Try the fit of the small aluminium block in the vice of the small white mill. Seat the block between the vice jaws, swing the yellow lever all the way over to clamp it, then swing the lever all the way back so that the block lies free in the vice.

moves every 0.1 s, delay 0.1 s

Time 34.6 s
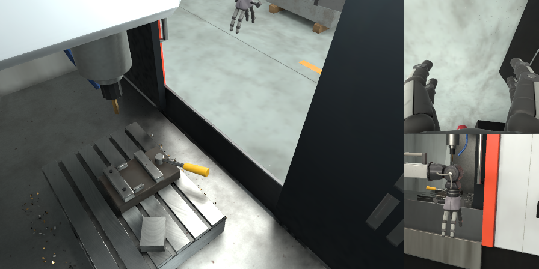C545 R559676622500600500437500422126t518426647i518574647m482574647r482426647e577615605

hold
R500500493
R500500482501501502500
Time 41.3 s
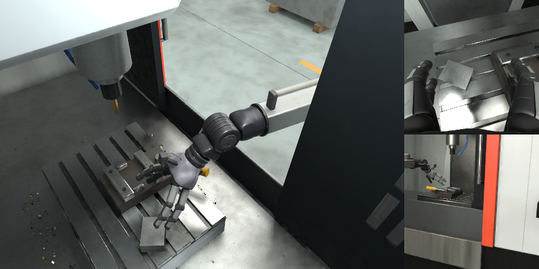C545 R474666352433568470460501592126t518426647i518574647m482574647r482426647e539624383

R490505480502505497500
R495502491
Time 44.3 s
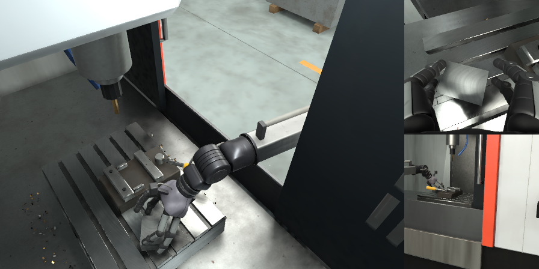C545 R470681345434571476466500594075t518452647i518543647m482543647r482427647e533638371

Rt500506500
Rt500495500r500502501
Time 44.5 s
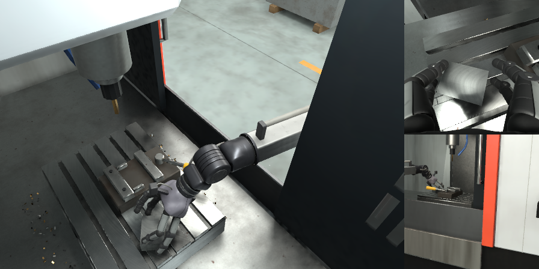C545 R470681345434571476466500594070t518456647i518542647m482542647r482427647e533638371

Rt500501500i500488499m500488499r500514504
Rt500495500i500499500m500499500r500502500
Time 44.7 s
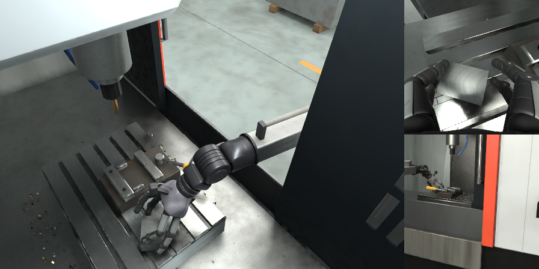C545 R470681345434571476466500594072t518454647i518541647m482541647r482428647e533638371

Rt500502500r500505499
Rm500505500r500494498
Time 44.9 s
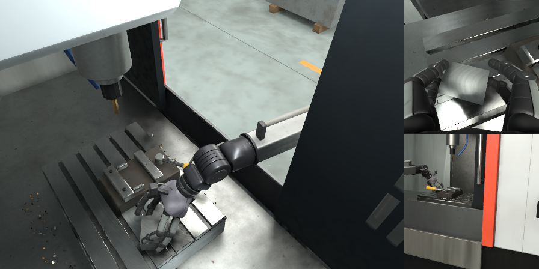C545 R470681345434571476466500594069t518453647i518538647m482538647r482433648e533638371

hold
Rt500502500
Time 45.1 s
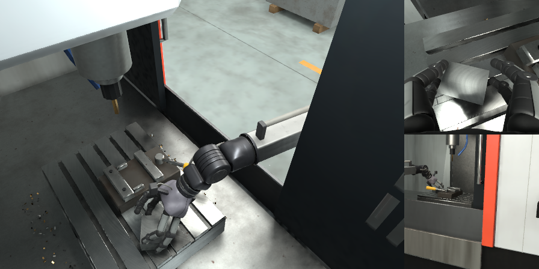C545 R470681345434571476466500594070t518454647i518540647m482540647r482431647e533638371

Rt500503500
Rt500503500
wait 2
